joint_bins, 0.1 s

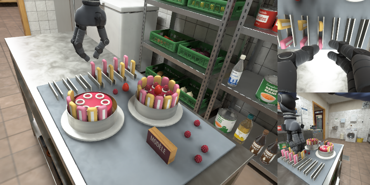R joints 110 -1 -116 89 -64 24 7, 724 195 127, -6 0 -100, -99 11 6, 20, tips 0 -22 177, 15 21 178, -15 20 178. Torso joints 649. Base. Camera 370 -438 434, 59 59 -55, 74 -66 9

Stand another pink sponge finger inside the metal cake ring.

128 128 128 127 128 128 128 33 128 128 128 128 128 128 128 128 128 128 128 128 128
